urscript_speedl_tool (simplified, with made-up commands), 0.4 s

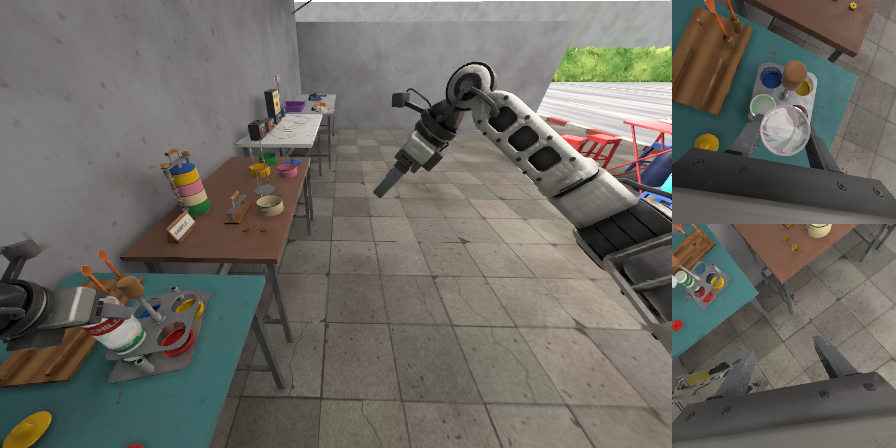R 110 216 443, -47 86 21, 44 2 90, 80. L -415 370 222, -10 88 46, 98 0 20, 55. Base. Camera 561, 0 60 80, 100 0 0

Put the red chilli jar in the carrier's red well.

right: speedl(in_tool([0.000, 0.000, 0.000, 0.00, 0.00, 0.00]), a=5)
right: rq_move(69)
left: speedl(in_tool([0.005, 0.089, 0.142, 0.00, -0.01, 0.02]), a=5)
left: rq_move(137)
set_base([0.000, 0.000, 0.000])
